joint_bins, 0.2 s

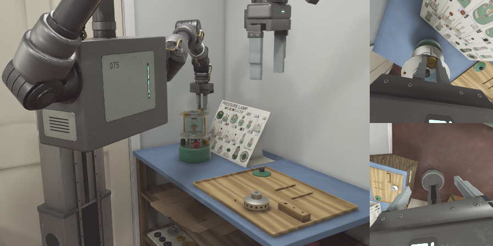R joints 140 -1 -130 69 -75 60 150, 555 -103 554, 0 0 -100, 0 -100 0, 110. L joints 46 116 -136 54 -5 54 -27, -136 864 247, 0 0 -100, 100 -8 0, 23. Torso joints 839. Base. Camera 832 -853 639, -51 83 -23, 85 52 -2

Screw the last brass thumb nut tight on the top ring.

128 128 128 128 128 128 128 255 123 126 113 128 164 127 69 44 128 128 128 128
